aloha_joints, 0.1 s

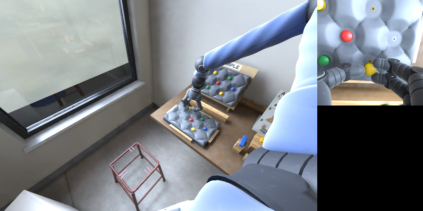R joints -54 123 20 110 -46 4 112, 640 -536 68, 4 1 -100, 93 36 4, 13, tips 0 -22 158, 15 14 161, -15 13 161. Torso joints 746. Base. Head -25 44. Camera 129 -43 765, 65 -30 -70, -42 -91 0
[-0.939, 2.141, 0.349, 1.927, -0.810, 0.072, 1.957, 0.09, 0.000, -0.022, 0.158, 0.015, 0.014, 0.161, -0.015, 0.013, 0.161, 0.746, 0.000, 0.000, 0.000, -0.435, 0.776]

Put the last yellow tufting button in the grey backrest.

[-0.963, 2.143, 0.352, 1.920, -0.792, 0.059, 1.956, 0.00, 0.000, -0.015, 0.155, 0.015, 0.007, 0.156, -0.015, 0.006, 0.156, 0.746, 0.000, 0.000, 0.000, -0.434, 0.775]
